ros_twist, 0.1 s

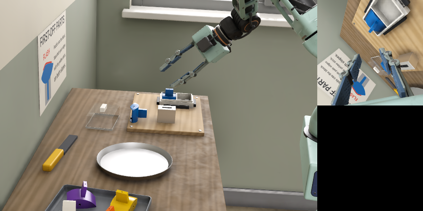R 477 -393 946, 72 2 -69, -65 35 -67, 50. Base. Camera 215 1124 1427, 18 -92 -36, -98 -21 5

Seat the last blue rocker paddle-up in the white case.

twist: {linear: {x: 0.017, y: 0.092, z: -0.001}, angular: {x: -1.18, y: -0.01, z: 1.30}}
gripper: {position: 0.050}
cmd_vel: {linear: {x: 0.000, y: 0.000}, angular: {z: 0.00}}
